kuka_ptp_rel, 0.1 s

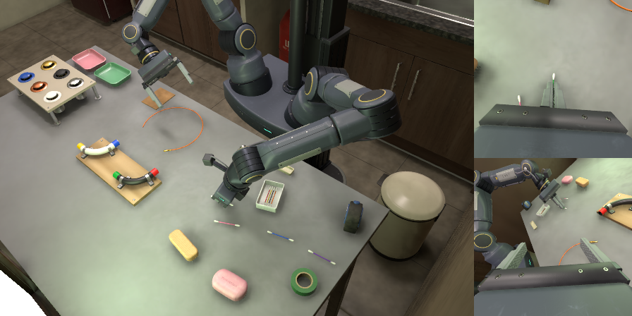R joints 0 14 -10 110 47 67 90, 413 -106 165, 7 86 -50, 85 -31 -43, 110. L joints 49 48 61 95 138 -55 -51, 517 203 16, 14 -44 -89, -95 -31 0, 1. Torso joints 397. Camera 874 746 901, -41 -52 -75, -73 68 -7

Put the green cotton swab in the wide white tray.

L: PTP_REL {A1 0.13, A2 -1.75, A3 0.01, A4 0.97, A5 0.35, A6 1.18, A7 2.85}
L: GRIP(0.2)
